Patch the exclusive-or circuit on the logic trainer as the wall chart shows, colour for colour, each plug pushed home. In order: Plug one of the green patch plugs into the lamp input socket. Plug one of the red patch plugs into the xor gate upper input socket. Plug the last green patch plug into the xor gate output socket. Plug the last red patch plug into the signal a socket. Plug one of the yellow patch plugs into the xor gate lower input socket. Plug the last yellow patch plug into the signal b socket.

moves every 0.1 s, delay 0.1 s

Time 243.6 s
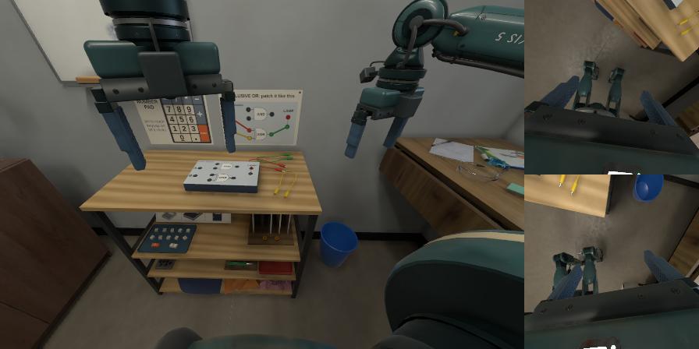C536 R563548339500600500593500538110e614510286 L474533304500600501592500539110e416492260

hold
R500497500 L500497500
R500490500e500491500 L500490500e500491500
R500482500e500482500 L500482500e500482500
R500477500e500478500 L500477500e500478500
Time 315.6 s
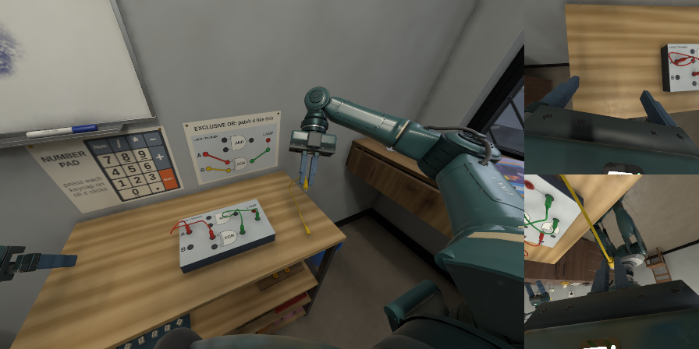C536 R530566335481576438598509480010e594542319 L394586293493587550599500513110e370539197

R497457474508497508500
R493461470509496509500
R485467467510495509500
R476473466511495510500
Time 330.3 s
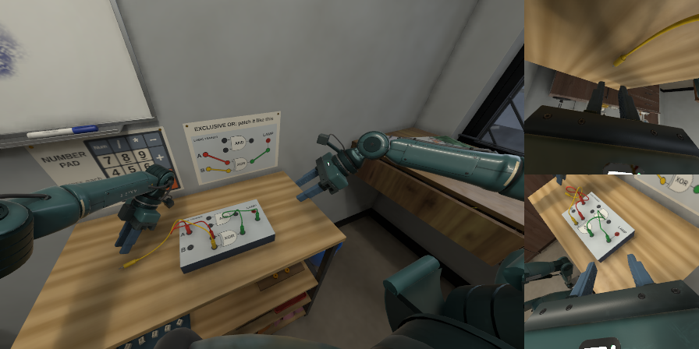C536 R529587348430571510515500599055e621544290 L404614317457567440580499441025e415550282

hold
hold
hold
L502507497
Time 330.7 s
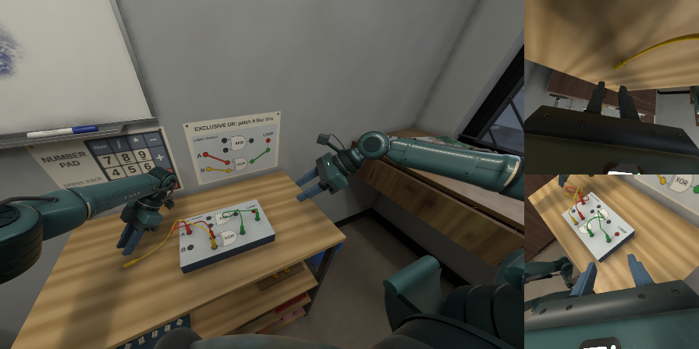C536 R529587348430571510515500599055e621544290 L404615317457568440581500442025e415551282

L503514494499501499500
L503513494
L502507496500501500500
L501503498
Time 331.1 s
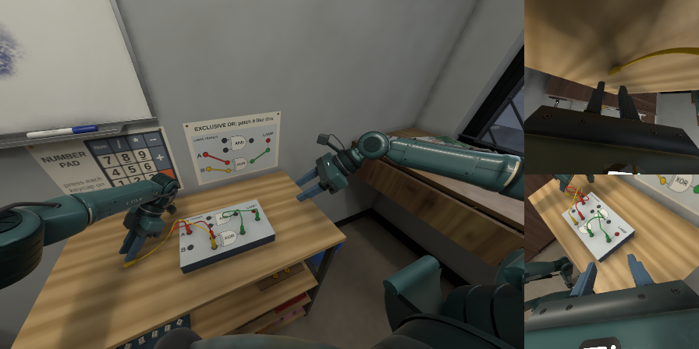C536 R529587348430571510515500599055e621544290 L406620315456567440580499441025e415553281

hold
hold
L499507499
L499513499501499500500
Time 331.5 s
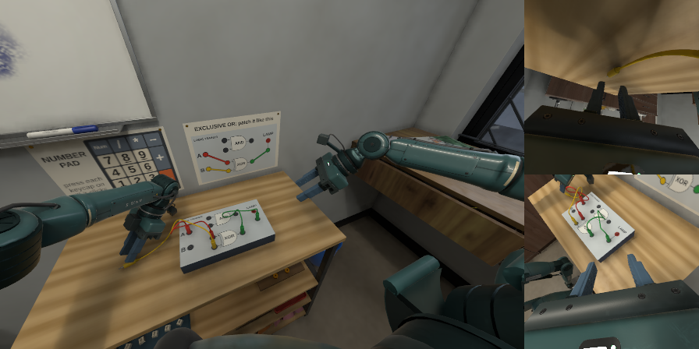C536 R529587348430571510515500599055e621544290 L405620315456567441580499440025e414553281

L499514499
L500512500
L501510500
L500507500
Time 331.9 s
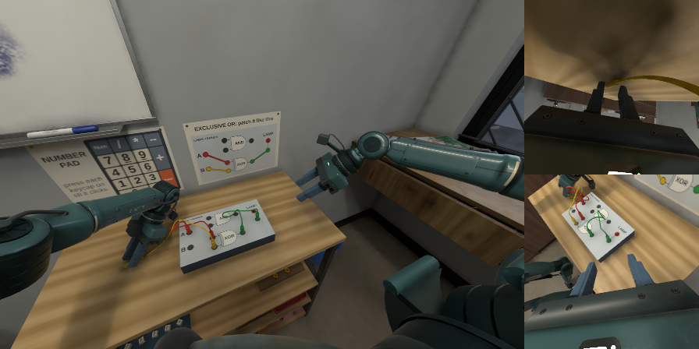C536 R529587348430571510515500599055e621544290 L405627314457568441581500441025e416557281

hold
hold
L500501500500500500475
hold
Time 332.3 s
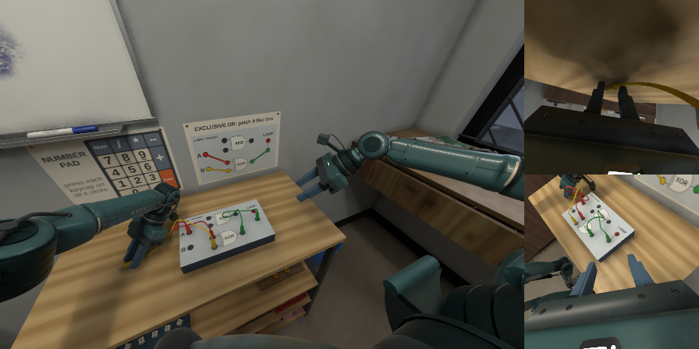C536 R529587348430571510515500599055e621544290 L405628314457568441581500441024e416558281

hold
L500501500
hold
hold
L501492500
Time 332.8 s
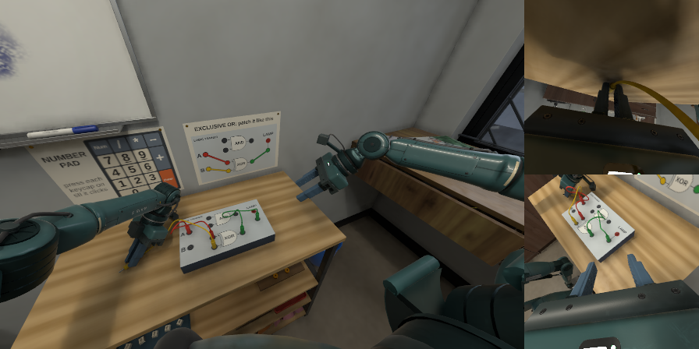C536 R529587348430571510515500599055e621544290 L405628315457568440581500441010e417558281

L502484499501500498500
L503480499506500492500
L506482498510500486500e466471485
L509482498513501483500e463472480
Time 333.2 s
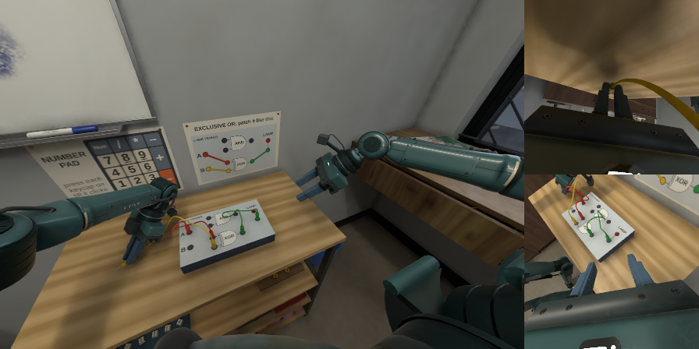C536 R529587348430571510515500599055e620544290 L406622314460572444581498441010e411552279

L513483499514501481500
L515485499515502481500
L517487499516502481500
L520489499516502481500
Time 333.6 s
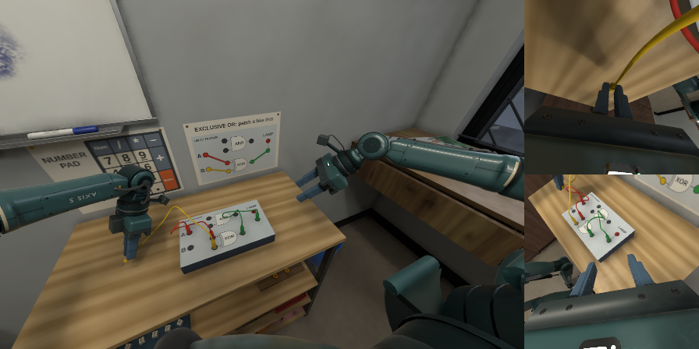C536 R529587348430571510515500599055e621544290 L412615314481591462577490437010e395543269

L522490500517502481500
L523492501517503482500
L524494502517503483500
L526496503518503483500
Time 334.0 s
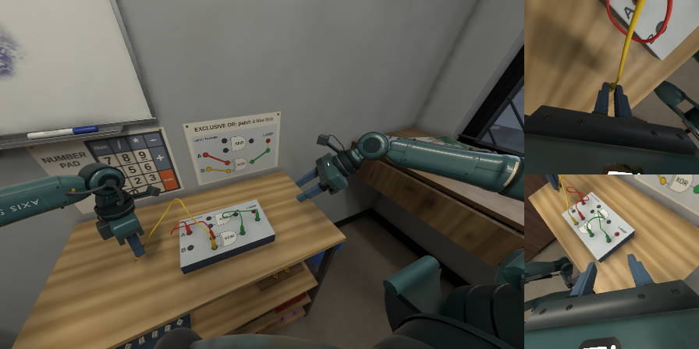C536 R529587348430571510515500599055e621544290 L422610314510599491570486430010e381543253

L526497504519503483500
L526498505519502484500
L527499507519502484500
L527500509520502484500
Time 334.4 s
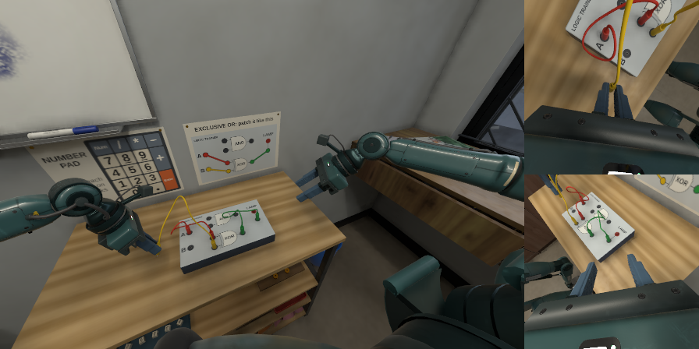C536 R529587348430571510515500599055e621544290 L433609315531594514565490425010e376547245

L526501510519502485500
L524502511515501489500
L521503512510501493500
L515502509505501497500
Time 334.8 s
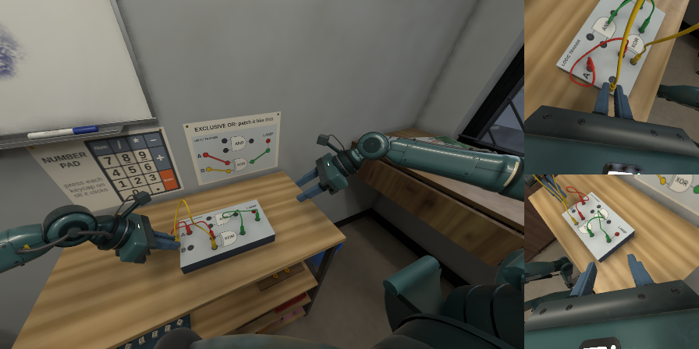C536 R529587348430571510515500599055e621544290 L444609320550578537562498421010e374554239

L509502506502500499500
L504501503
hold
hold
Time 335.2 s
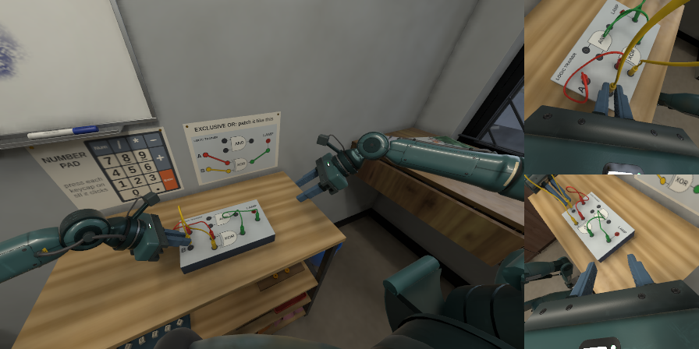C536 R529587348430571510515500599055e621544290 L449610323553575540561499421010e376556242

hold
L499502498
L498503497
L499505497
L500507499e500499501
